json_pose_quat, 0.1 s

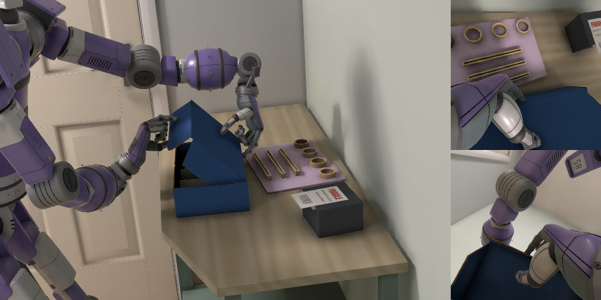R 365 213 163, 94 33 1, -1 0 100, 20, tips 15 25 124, 15 77 125, 6 44 69, -10 42 62. L 521 231 110, -61 -62 -50, -61 -4 79, 50, tips 14 -2 124, 14 -90 125, 6 -44 74, -10 -40 66. Base. Camera 632 -1491 815, -7 92 -39, 100 4 -9
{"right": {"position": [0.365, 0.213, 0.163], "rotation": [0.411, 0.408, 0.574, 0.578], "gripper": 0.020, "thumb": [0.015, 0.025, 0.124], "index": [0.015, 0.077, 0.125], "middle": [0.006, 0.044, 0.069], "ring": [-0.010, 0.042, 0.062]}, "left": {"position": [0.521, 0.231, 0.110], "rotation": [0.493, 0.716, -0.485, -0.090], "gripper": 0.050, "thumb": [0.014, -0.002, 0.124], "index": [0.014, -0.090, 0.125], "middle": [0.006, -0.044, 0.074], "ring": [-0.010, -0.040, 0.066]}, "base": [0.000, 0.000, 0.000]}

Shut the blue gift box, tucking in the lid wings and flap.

{"right": {"position": [0.365, 0.212, 0.150], "rotation": [0.372, 0.445, 0.606, 0.545], "gripper": 0.018, "index": [0.015, 0.071, 0.125], "middle": [0.006, 0.043, 0.074], "ring": [-0.010, 0.041, 0.065]}, "left": {"position": [0.519, 0.231, 0.109], "rotation": [0.484, 0.719, -0.492, -0.081], "gripper": 0.035, "thumb": [0.012, -0.003, 0.124], "index": [0.015, -0.082, 0.126], "middle": [0.006, -0.043, 0.073]}}
